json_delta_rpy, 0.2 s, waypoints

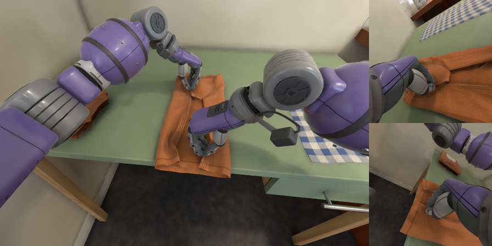R 434 -15 825, 0 -1 -100, 17 98 -1, 0, tips 15 41 123, 20 54 125, 4 52 124, -12 50 122. L 688 40 831, 1 0 -100, -53 85 -1, 0, tips 15 -43 123, 21 -56 125, 4 -54 124, -13 -53 122. Base. Head 6 46. Camera 208 8 1147, 69 7 -72, 10 -100 0

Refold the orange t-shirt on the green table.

{"right": {"position": {"x": -0.2, "y": 2.0, "z": -1.0}, "thumb": {"thumb_x": 0.0, "thumb_y": -2.0, "thumb_z": 0.0}, "index": {"index_x": 0.0, "index_y": 1.0, "index_z": -1.0}, "middle": {"middle_x": 0.0, "middle_y": 4.0, "middle_z": 1.0}, "ring": {"ring_x": 0.0, "ring_y": 6.0, "ring_z": 0.0}}, "left": {"position": {"x": -0.1, "y": 1.0, "z": -2.0}, "grip": 0.09, "thumb": {"thumb_x": -0.8, "thumb_y": 7.4, "thumb_z": 1.8}, "index": {"index_x": 0.4, "index_y": -2.9, "index_z": -0.1}, "middle": {"middle_x": -0.5, "middle_y": -4.3, "middle_z": 0.6}, "ring": {"ring_x": 0.0, "ring_y": -6.3, "ring_z": 0.1}}, "head": {"pan": -0.2, "tilt": 0.0}}
